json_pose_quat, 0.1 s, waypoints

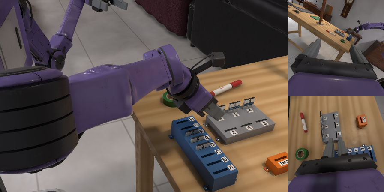R 594 -166 106, 68 15 -72, 21 -98 0, 16. L 410 437 166, 61 -79 -7, -76 -61 22, 94. Camera 330 -683 547, 14 80 -58, 99 -17 1
{"right": {"position": [0.594, -0.166, 0.106], "rotation": [0.040, -0.921, -0.100, -0.375], "gripper": 0.016}, "left": {"position": [0.410, 0.437, 0.166], "rotation": [0.366, 0.688, -0.247, 0.576], "gripper": 0.094}}

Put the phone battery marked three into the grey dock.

{"right": {"position": [0.553, -0.221, 0.076], "rotation": [0.040, -0.915, -0.100, -0.388]}, "left": {"rotation": [0.365, 0.689, -0.245, 0.577]}}
